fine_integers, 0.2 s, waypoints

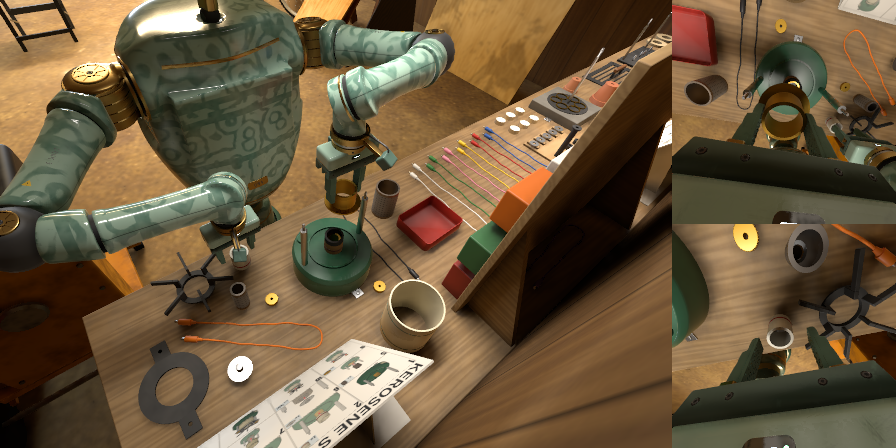R 315 -148 88, -14 0 -99, 0 -100 0, 62. L 420 71 250, 1 0 -100, -6 -100 0, 54. Base. Camera 782 -257 746, -47 41 -78, 60 80 6
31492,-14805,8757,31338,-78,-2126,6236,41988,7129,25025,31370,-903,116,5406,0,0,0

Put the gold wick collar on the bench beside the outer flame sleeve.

29559,-13951,7492,31296,-80,-2679,6236,40883,11388,27638,31233,-3068,93,4602,21,1,1
